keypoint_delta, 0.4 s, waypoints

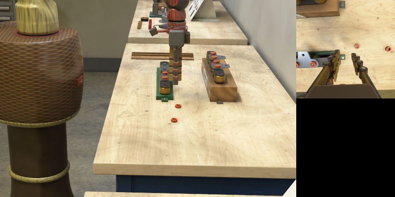R 104 525 1684, 1 100 1, -3 1 -100, 35. Base. Camera 623, 0 34 94, 100 -1 0

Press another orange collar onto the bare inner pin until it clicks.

R508552447500500498500500498 B500501500
